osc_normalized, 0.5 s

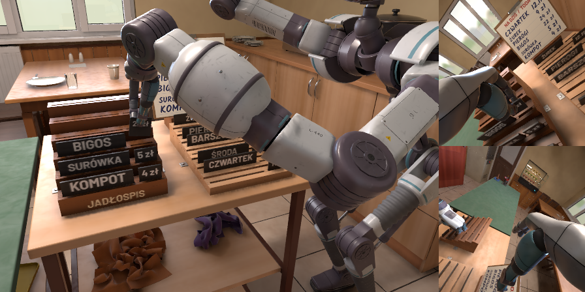R 723 -221 511, 0 0 -100, 100 0 0, 119, tips 21 -14 152, 30 130 154, 6 130 155. L 847 40 177, 17 -11 -98, -8 99 -12, 0, tips 22 -46 153, 33 -67 154, 9 -65 154. Base. Camera 889 829 454, -28 -86 -42, -95 30 1

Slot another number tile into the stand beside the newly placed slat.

[0.000, 0.000, 0.000, 0.000, 0.000, 0.000, -1.00, 0.000, 0.000, 0.000, 0.000, 0.000, 0.000, 0.000, 0.000, 0.000, 0.000, 0.004, -0.035, 0.000, -0.010, -0.028, 1.00, 0.000, 0.000, 0.000, 0.000, 0.000, 0.000, 0.000, 0.000, 0.000, 0.000, 0.000, 0.000]
